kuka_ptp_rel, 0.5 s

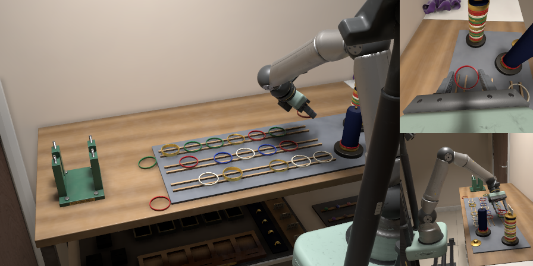R joints -9 19 10 111 -53 69 -54, 507 -17 101, 14 -69 -71, -98 -20 -1, 58. Torso joints 441. Camera -667 688 856, 81 -23 -53, -29 -96 -2

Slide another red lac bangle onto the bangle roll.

PTP_REL {A1 3.22, A2 -15.41, A3 -1.35, A4 5.19, A5 5.21, A6 5.20, A7 -9.25}
GRIP(53.6)
